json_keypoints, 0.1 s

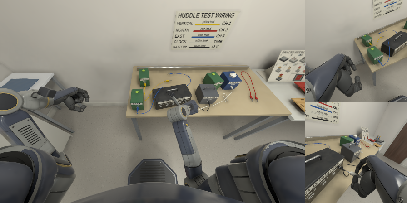R 456 -221 149, 42 -6 -90, 34 -91 22, 0, tips 19 35 106, 20 56 108, 7 45 63, -10 44 55, -22 42 50. L 373 299 307, 0 -34 -94, -100 0 0, 9, tips 18 -30 106, 18 -64 108, 6 -43 74, -10 -40 66, -22 -39 60. Base. Camera 105 0 700, 58 -1 -81, -2 -100 0
{"right": {"points": [405.9, -213.5, 257.6, 452.9, -211.9, 146.7, 459.9, -230.6, 151.3], "thumb": [18.7, 35.0, 106.4], "index": [19.9, 55.6, 108.0], "middle": [6.6, 45.2, 62.7], "ring": [-9.8, 43.6, 55.3], "little": [-22.3, 41.8, 50.4]}, "left": {"points": [373.0, 339.9, 420.0, 358.5, 298.6, 307.4, 387.5, 298.6, 307.4], "thumb": [17.8, -29.7, 106.2], "index": [17.5, -64.0, 108.2], "middle": [6.4, -43.3, 73.9], "ring": [-9.9, -40.4, 66.0], "little": [-21.5, -39.2, 59.5]}, "base": [0.0, 0.0, 0.000]}

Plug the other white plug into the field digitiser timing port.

{"right": {"points": [404.0, -218.4, 245.5, 450.9, -213.9, 134.7, 458.2, -232.0, 138.8], "thumb": [19.7, 46.0, 101.4], "index": [20.9, 44.6, 101.0], "middle": [6.6, 45.2, 62.8], "ring": [-9.9, 43.7, 54.9], "little": [-22.0, 41.8, 50.5]}, "left": {"points": [373.0, 339.9, 420.0, 358.6, 298.6, 307.3, 387.6, 298.7, 307.3], "index": [17.4, -63.7, 108.1], "middle": [6.4, -43.8, 73.5], "ring": [-9.9, -40.0, 65.9], "little": [-21.2, -38.8, 58.9]}}
